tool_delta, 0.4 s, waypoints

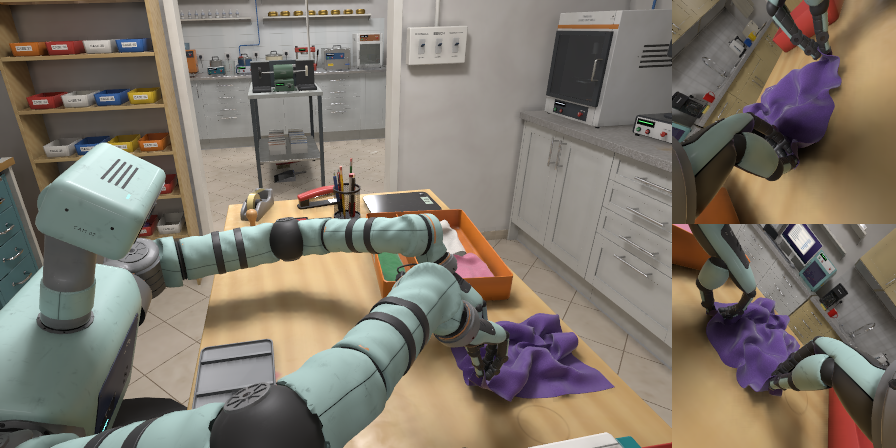R 212 487 517, 10 99 3, 96 -11 27, 0, tips 14 35 106, 18 46 106, 4 41 107. L 222 527 660, 2 100 -1, -89 2 46, 2, tips 14 -34 102, 18 -48 104, 4 -49 104. Base. Camera 1448, -1 41 91, 100 3 0

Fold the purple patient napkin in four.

R500500500t500518494i499489496m499493497 L499500501500500500506t500505501i500498501m500501501
